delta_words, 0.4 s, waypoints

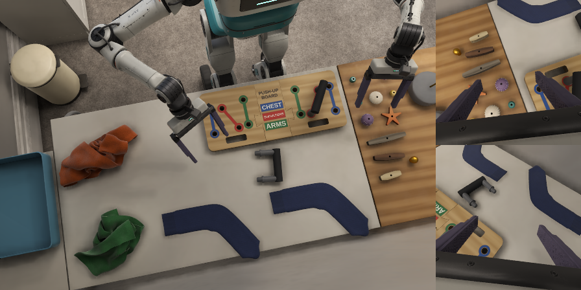R -33 1120 192, 42 76 -49, -76 0 -65, 128. L 541 1122 340, -1 84 -53, -100 -1 1, 114. Base. Camera 1282, 0 99 17, 100 0 0

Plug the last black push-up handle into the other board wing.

R right 0 tipaway 0 L left 1 near 1 B514498384
